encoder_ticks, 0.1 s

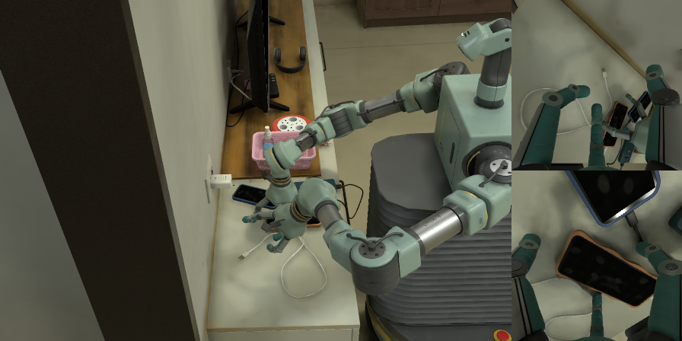R joints 59 18 -64 82 101 -123 -87, 538 -96 16, 0 0 -100, -100 -7 0, 136, tips 0 -91 141, 59 37 146, -58 34 147. L joints 87 39 -97 113 -147 75 38, 567 112 140, 52 -22 -83, 75 -36 56, 68, tips 0 85 146, 18 -10 147, -18 -10 147. Torso joints 23. Base. Camera 506 1217 1280, 6 -77 -63, -100 -2 -7
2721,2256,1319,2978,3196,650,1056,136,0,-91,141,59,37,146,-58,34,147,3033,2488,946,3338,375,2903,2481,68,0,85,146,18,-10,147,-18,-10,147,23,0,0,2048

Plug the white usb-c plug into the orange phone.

2720,2257,1318,2981,3196,650,1058,115,0,-71,147,53,31,147,-54,32,147,3033,2488,946,3338,375,2903,2481,68,0,84,146,18,-10,147,-18,-10,147,23,0,0,2048
